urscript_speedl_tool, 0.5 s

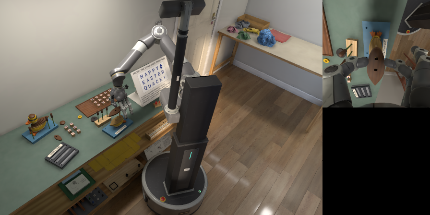R -203 1202 1299, 0 100 -5, 81 -3 -59, 36, tips 0 -31 159, 30 95 176, 0 29 160, -30 95 176. Base. Camera 2202, 6 67 74, 100 -8 0

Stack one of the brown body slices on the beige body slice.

speedl(in_tool([-0.001, 0.000, 0.016, 0.00, 0.00, 0.00]), a=5)
rq_move(219)
set_thumb([0.000, 0.000, 0.000])
set_index([0.000, 0.000, 0.000])
set_middle([0.000, 0.000, 0.000])
set_ring([0.000, 0.000, 0.000])
set_base([0.000, 0.000, 0.000])
